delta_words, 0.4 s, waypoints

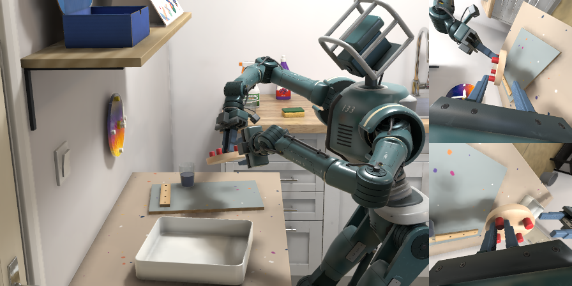R 31 590 1874, -14 78 -61, 63 -41 -66, 16. L 66 557 1736, -37 43 82, 16 90 -40, 50. Base. Camera 766, -1 29 96, 100 2 0

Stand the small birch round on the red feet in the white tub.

R up 1 tipaway 0 close 16 L left 24 down 20 away 42 tipaway 0 close 16 B500500500
